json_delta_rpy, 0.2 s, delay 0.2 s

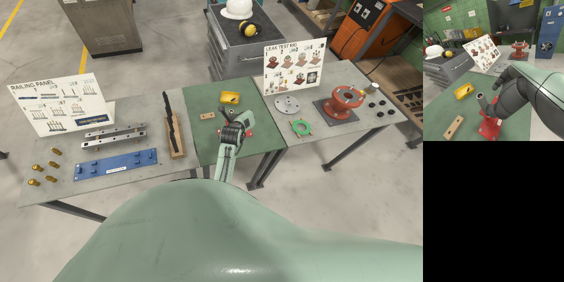R 616 -268 1084, 69 10 -71, 15 -99 1, 29, tips 20 23 149, 19 89 150, 8 53 89, -13 48 79. Base. Camera 96 -17 1791, 50 -13 -86, -24 -97 0

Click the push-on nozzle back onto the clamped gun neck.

{"arm": {"position": {"x": -16.0, "y": -2.9, "z": 22.6}}}
